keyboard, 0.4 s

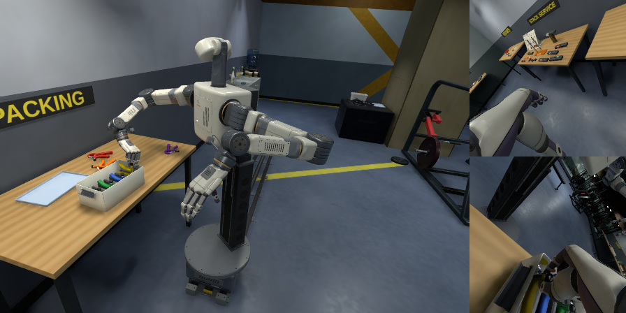R -506 647 1137, -9 97 -23, 94 1 -34, 4, tips 16 33 124, 16 59 126, 6 45 63, -10 43 56, -22 42 51. L -68 465 590, 0 100 -1, 76 0 65, 96, tips 15 12 123, 21 -106 124, 4 -106 125, -13 -107 122, -28 -104 102. Base. Camera 767, 3 44 90, 100 -7 0

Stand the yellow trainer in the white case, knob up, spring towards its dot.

R> d1 f23 x4
